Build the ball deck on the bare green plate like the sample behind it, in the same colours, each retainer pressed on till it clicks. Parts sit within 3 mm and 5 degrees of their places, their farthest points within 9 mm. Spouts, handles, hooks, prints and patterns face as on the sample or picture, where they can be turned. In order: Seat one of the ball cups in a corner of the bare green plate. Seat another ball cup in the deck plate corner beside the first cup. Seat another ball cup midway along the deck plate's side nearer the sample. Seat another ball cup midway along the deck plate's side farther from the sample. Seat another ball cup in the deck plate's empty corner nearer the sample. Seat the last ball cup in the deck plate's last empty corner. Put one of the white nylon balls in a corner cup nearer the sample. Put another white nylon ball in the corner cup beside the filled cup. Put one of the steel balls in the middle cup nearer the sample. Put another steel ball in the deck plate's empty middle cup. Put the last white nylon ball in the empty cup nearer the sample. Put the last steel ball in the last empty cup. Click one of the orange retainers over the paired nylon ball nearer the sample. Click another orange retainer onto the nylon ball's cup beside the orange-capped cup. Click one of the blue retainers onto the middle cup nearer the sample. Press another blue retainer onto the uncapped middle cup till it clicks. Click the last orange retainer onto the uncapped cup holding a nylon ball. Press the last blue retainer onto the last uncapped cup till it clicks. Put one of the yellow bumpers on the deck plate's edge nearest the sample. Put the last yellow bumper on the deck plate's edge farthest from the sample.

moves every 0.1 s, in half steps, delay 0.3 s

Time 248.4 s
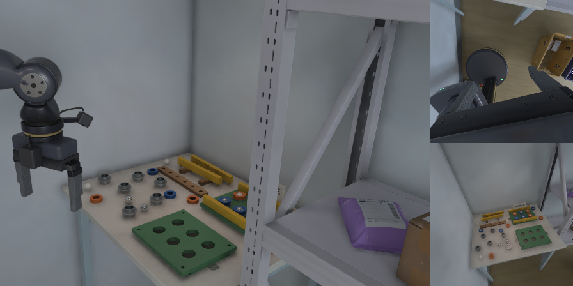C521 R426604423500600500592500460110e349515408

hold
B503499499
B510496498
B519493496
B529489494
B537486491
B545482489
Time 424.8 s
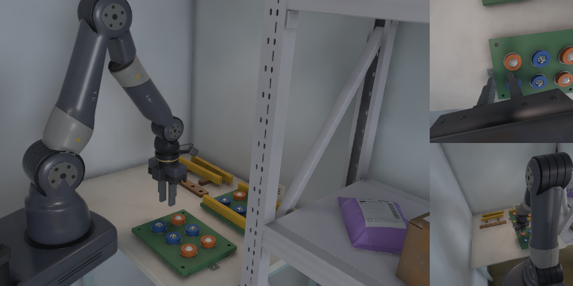C521 R472654515500600500578500437027e440523491

R527500576500462500500
R527498576500462500500
R527498576502464499500
R525500577503462501500
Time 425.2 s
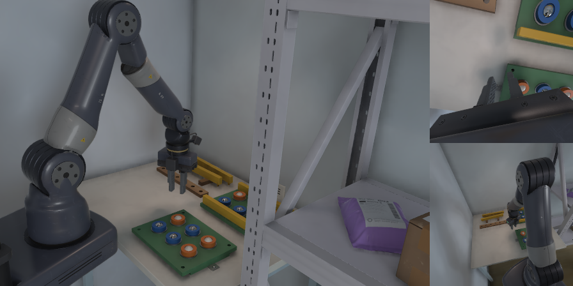C521 R477654533500600500592499462027e443527500

R526500574501462502500
R527500576500464500500
R525498577502464499500
R525498577502462499500
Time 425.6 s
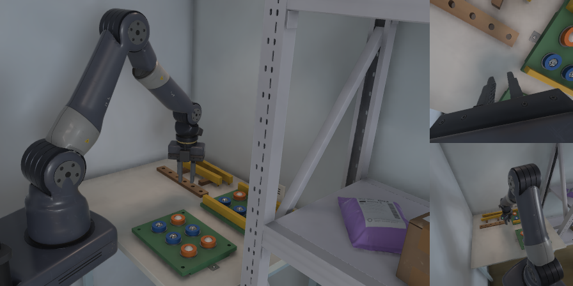C521 R483654550501600500600499490027e447533509

R526500574502462499500
R526500574500462500500
R525502577500462500500
R526504574502462499500
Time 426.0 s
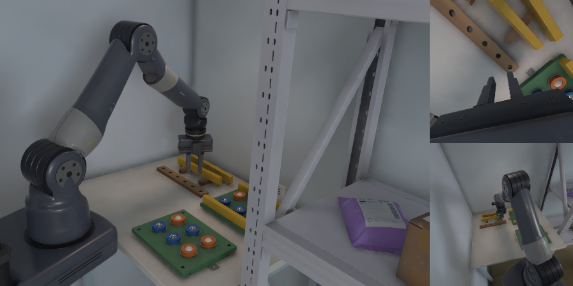C521 R489654567500600500598500519027e450541518

R522510562502464499500
R516514549502464499500
R510514529502470499500
R505510511500480500500
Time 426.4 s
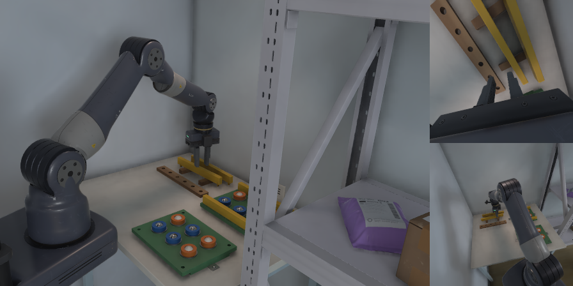C521 R496655586500600500587500550027e454552527

R501504502500490500500
hold
hold
hold
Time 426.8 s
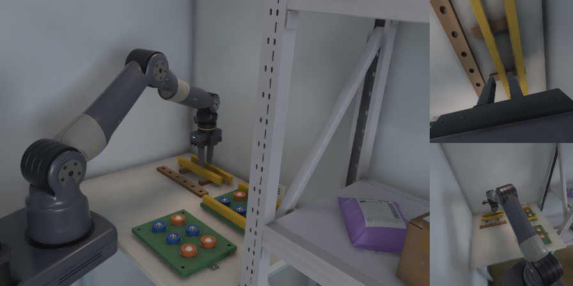C521 R498658594500600500574500568027e456559532

hold
hold
R499498496
hold
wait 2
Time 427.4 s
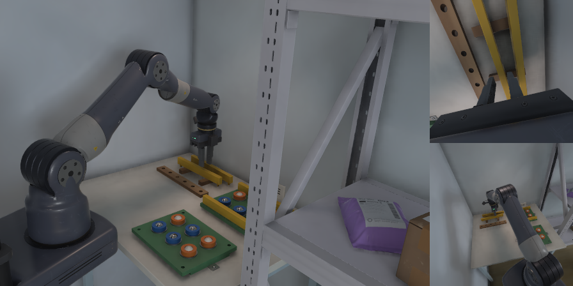C521 R498658594500600500573500569027e456560532

R483502514
R470508530
R471528532
R478546522
R489542509
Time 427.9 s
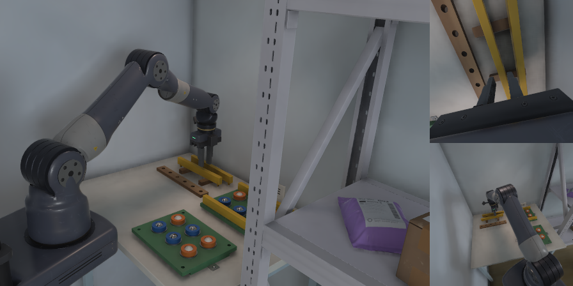C521 R497658595500600500573500569027e455560532

R497526502
hold
R501502497
hold
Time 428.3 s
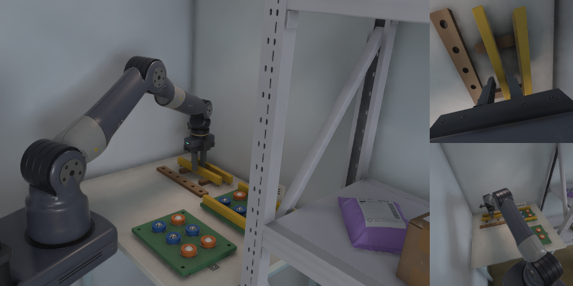C521 R492666600500600500573500569027e454566537

hold
R499498498500498500473
hold
hold
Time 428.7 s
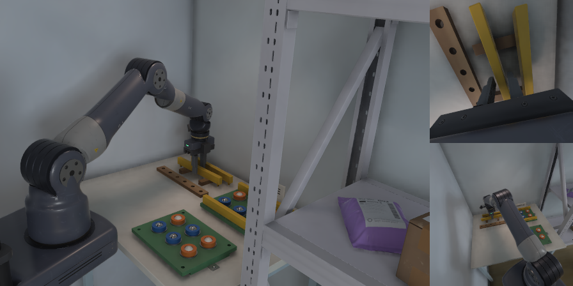C521 R492668600500600500573500569027e454566537

hold
R501494497
R501472497
R501446490
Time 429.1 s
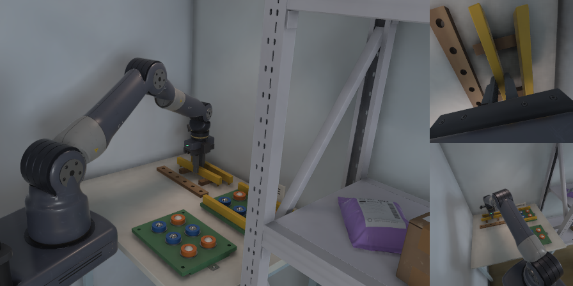C521 R492668600500600500572500569015e454566537

R502430467
R504432437500502500500
R505450415
R508474403500502500500
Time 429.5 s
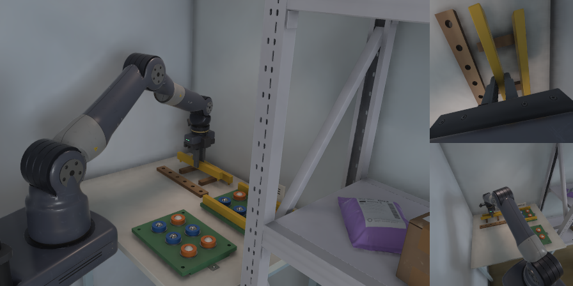C521 R492660598500600500572500569015e454563536

R508490396
R508496393
R508498396500502500500
R509498398
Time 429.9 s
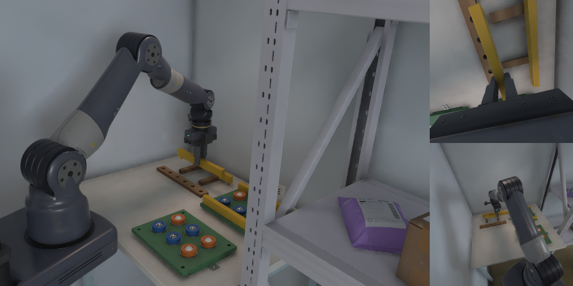C521 R494652580500600501573499568015e452547524

R508498396498502501500
R508498396
R508498396
R508498396499502498500
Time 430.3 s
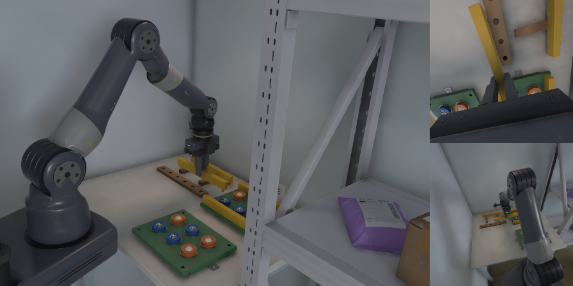C521 R495652557500600501574499568015e452538512

R508498396
R508500396500502500500
R508506396
R506514402498502501500
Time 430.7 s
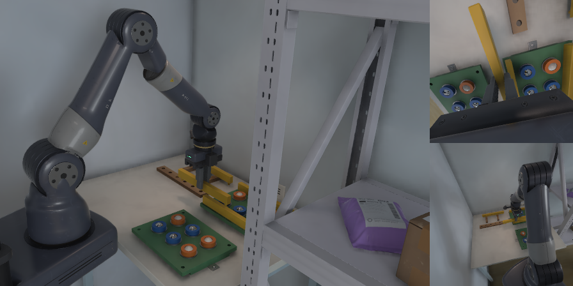C521 R497652537500600501574499567015e452531500

R505532417
R505546436499502498500
R503540464
R500526486
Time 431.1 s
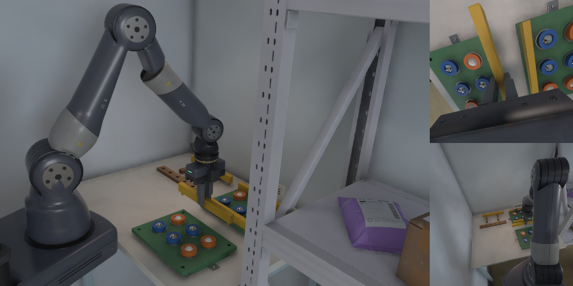C521 R499654513500600501575500566015e453528490

R499510498
hold
hold
hold
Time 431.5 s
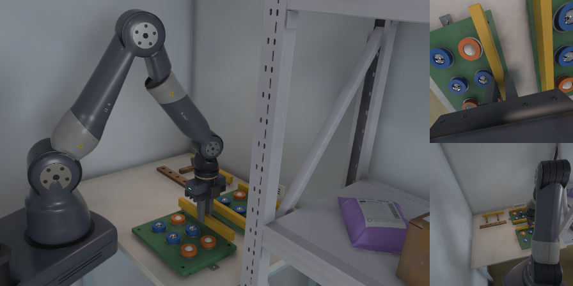C521 R499662506500600500576500565015e459531488

R500500500
hold
R501504502
R502508503
R501510502
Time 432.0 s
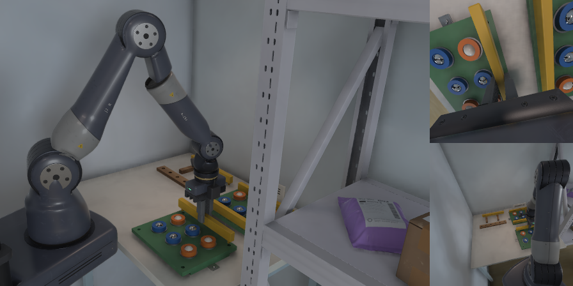C521 R499662506500600500576499565015e459531488

R500510500
R499512498
R500514500
R500516500
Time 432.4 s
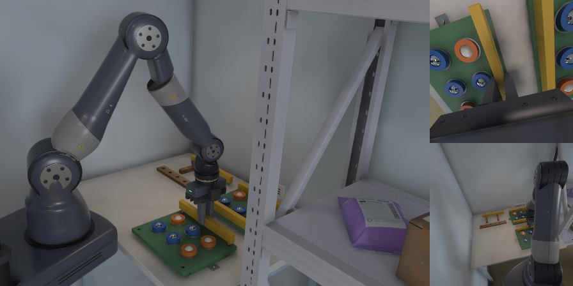C521 R500664507500600500576500565015e460532489

R499516498
R499512498
hold
hold
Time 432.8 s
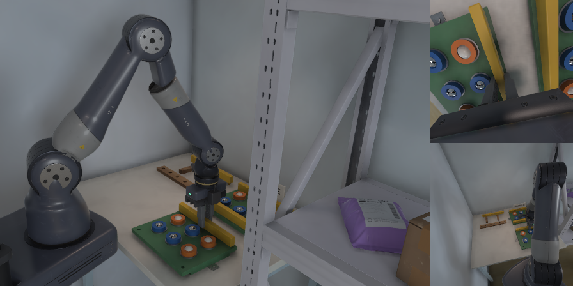C521 R500666507501600500576499565016e462534490

R499508498500500500510
R497508499500500500508
hold
hold
R500482500
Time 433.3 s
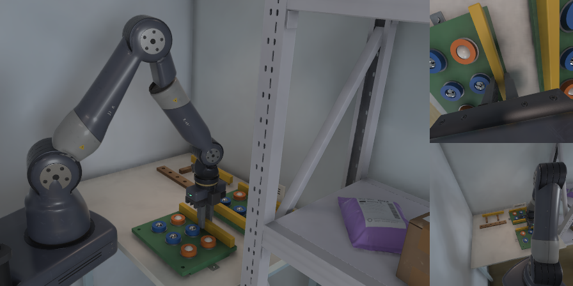C521 R500667507500600501576499565020e463534490

R500450500
R502434518
R505440550
R507460579
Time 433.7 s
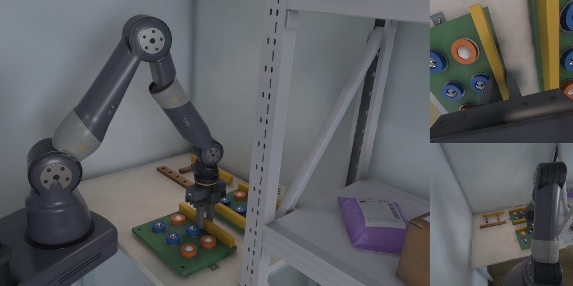C521 R500665507500600500576499565023e462534490

R510482597500502500500
R510496604
R509500607
R511500606
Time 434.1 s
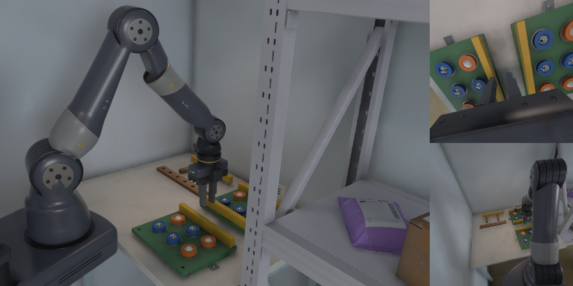C521 R501654519501600500576499565023e455529491

R511500606
R509500607
R509500607
R511498606
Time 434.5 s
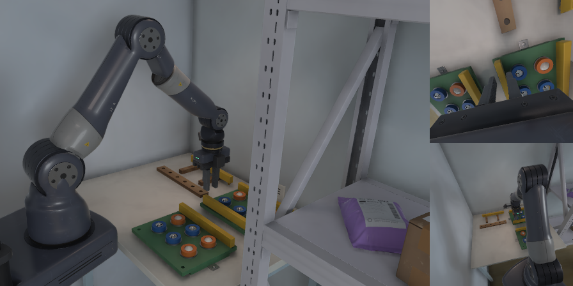C521 R503654543501600500577500564023e456535503

R511498603501502502500
R510500604
R510500604
R510504601502500499500
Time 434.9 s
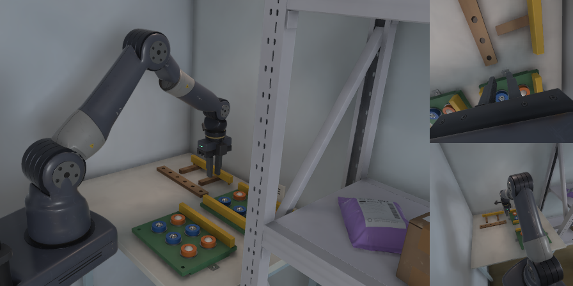C521 R506654567500600500577500564023e458544515

R509510595
R506514573
R504514538
R503510515
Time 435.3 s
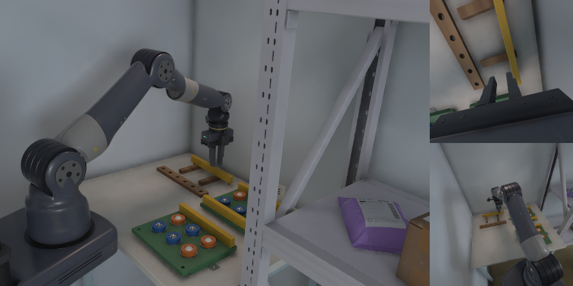C521 R508655590500600500577500564023e460558528

hold
hold
hold
R487502516500500500505
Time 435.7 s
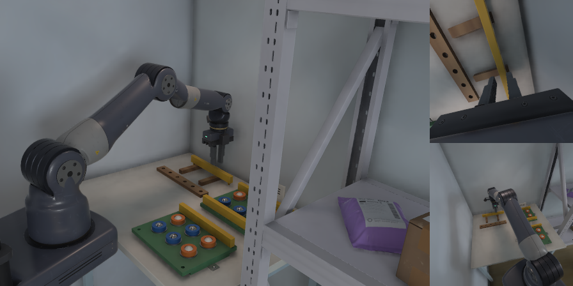C521 R509658598500600500577500564023e462569534

R475510534
R473530535
R481544522
R489542509
R498528501
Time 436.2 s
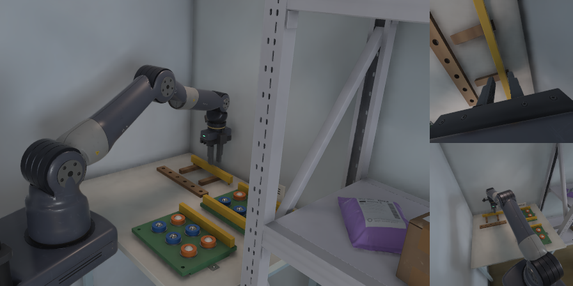C521 R506659602500600500577500564028e460572536

hold
R501502497
hold
hold
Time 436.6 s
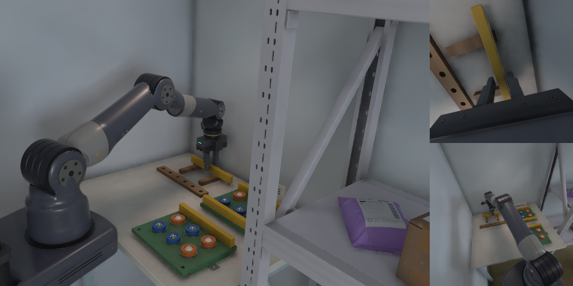C521 R503667605500600500577500564028e460578539

R499498498500502500472
hold
hold
hold
hold
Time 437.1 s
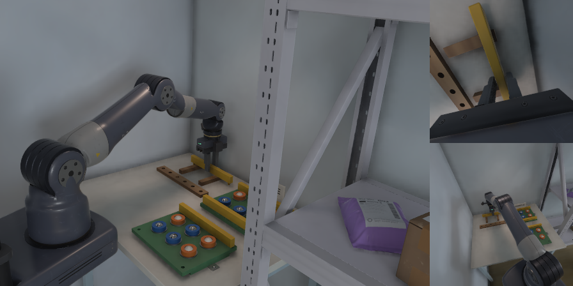C521 R504668605500600500578500563019e460578539

hold
R499482496
R498452494
R493430476
R485428445502498499500
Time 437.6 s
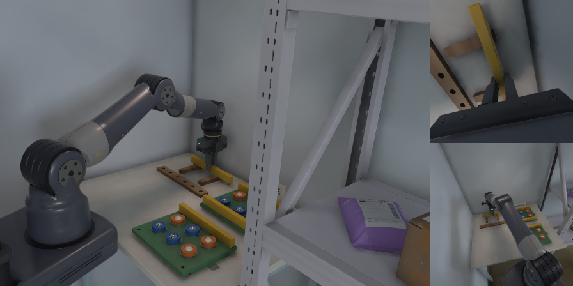C521 R503668605500600500578500563015e460578539

R478442416
R474466400
R471488392498500501500
R470496390
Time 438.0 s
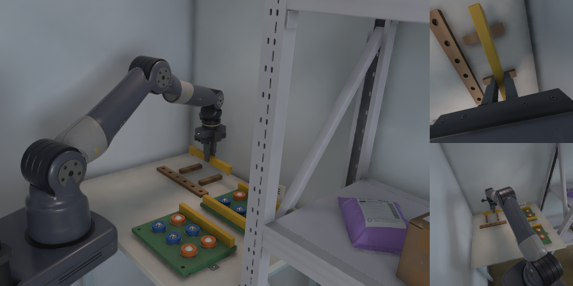C521 R501654597501600501577499564015e458564534

R470498390
R470498390
R469500389
R470500390
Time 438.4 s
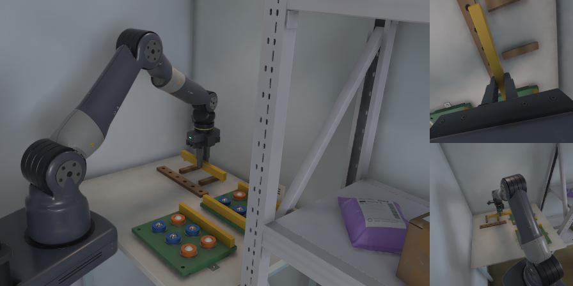C521 R495651574501600501577499564015e453545521

R470498390498498501500
R470498390
R470498390
R470498390
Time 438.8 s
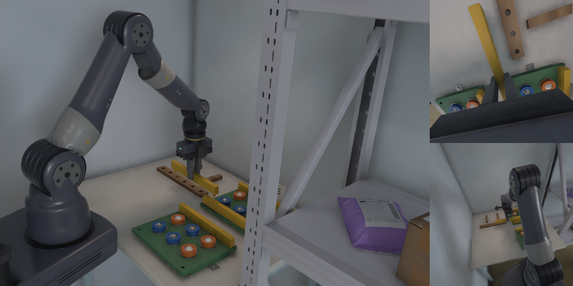C521 R488652549500600501577499564015e449533508

R471498392
R471500392
R470500390
R471500392
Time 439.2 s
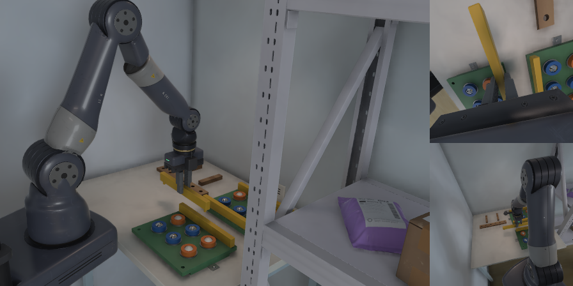C521 R482651525500600501577499564015e444525495

R473502391
R473508391
R475522401499498498500
R479542422
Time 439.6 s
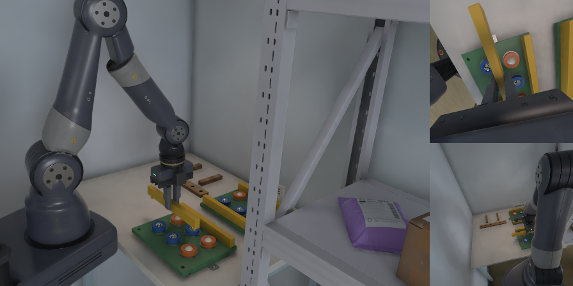C521 R475652502500600501577499564015e439520483

R487546448
R496536476498500501500
R499518496
R501506502
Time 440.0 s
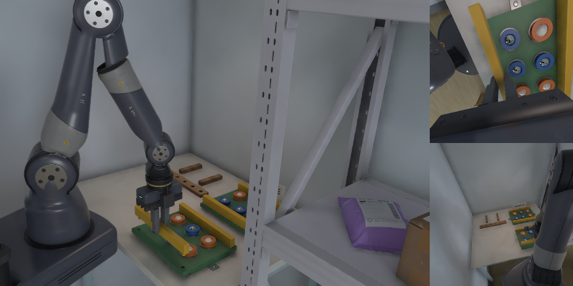C521 R470657484501600501576499565015e440520475

R500500500
hold
hold
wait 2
R501500502
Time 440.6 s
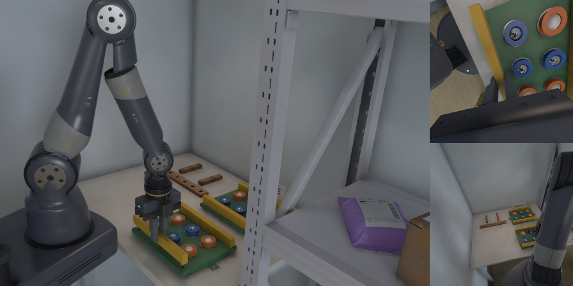C521 R470662481500600500576500565015e446522475

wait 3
R501504502
R501508502500498500500
R501510502
R501510502
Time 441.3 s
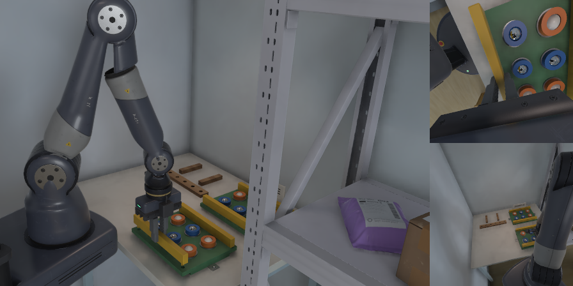C521 R470662481500600500576500565015e447522475

R500512500
R500514500
R500516500
R500516500
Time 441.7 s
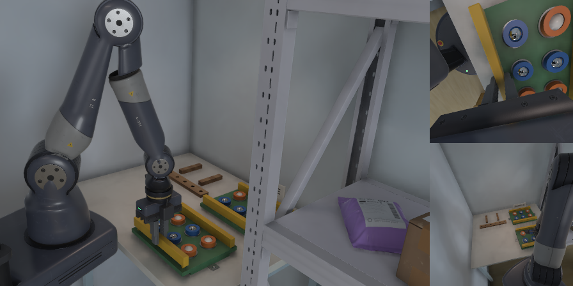C521 R470665481500600500576500565015e450524476

hold
R500508500
hold
hold
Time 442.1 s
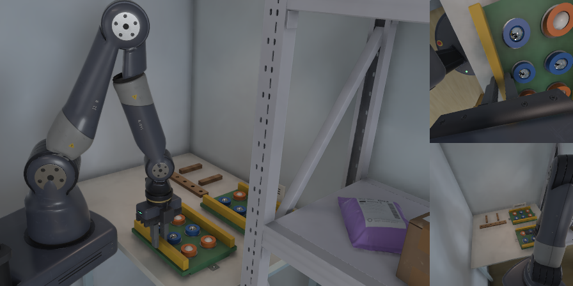C521 R470667481500600500576500565016e453525477

R500508500500500500510
R500508500500500500507
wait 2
R497488499
R497468499
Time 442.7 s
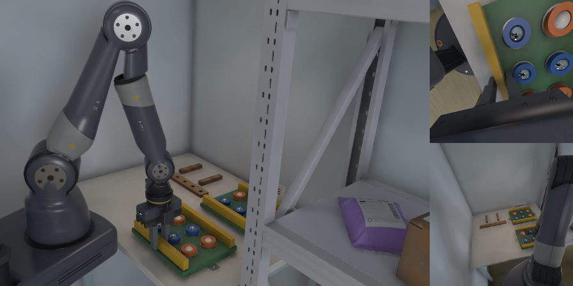C521 R470667481500600500576500565022e454526477

R498446501
R498426504
R489422512
R476428526
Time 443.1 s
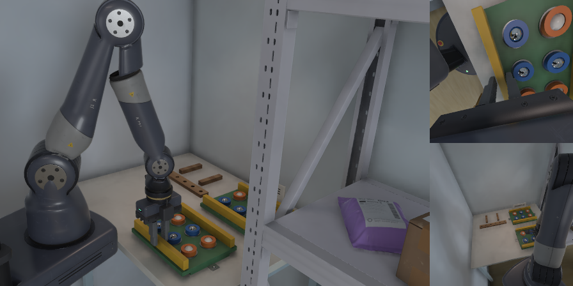C521 R470663481500600500576500565022e450524476

R472444533
R475464531
R483484521
hold
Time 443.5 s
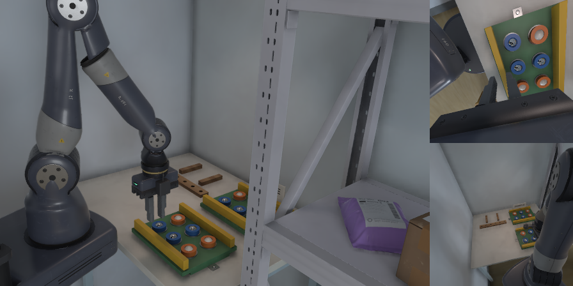C521 R467647485501600500576499565022e428517472

R498500501
hold
hold
hold
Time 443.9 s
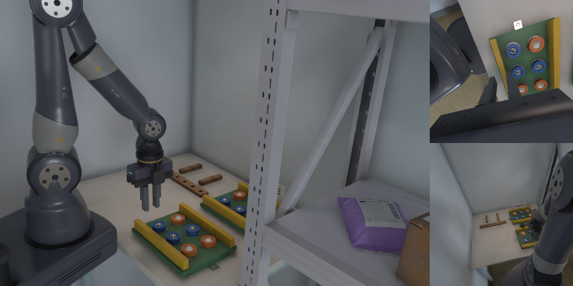C521 R463644489500600500576500565022e420515471

hold
hold
hold
hold
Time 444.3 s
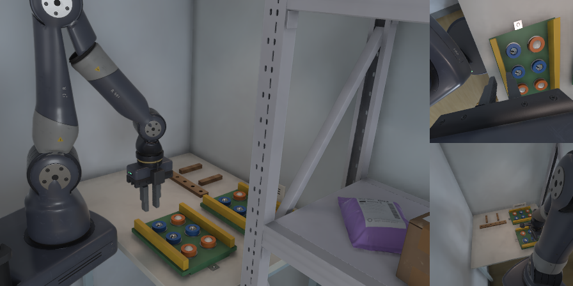C521 R463644489500600500576500565022e420515471

hold
hold
hold
hold
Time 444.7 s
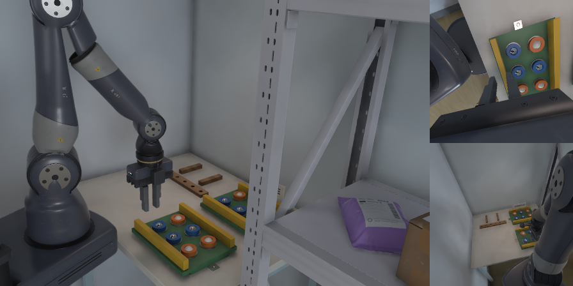C521 R463644489500600500576500565022e420515471

done
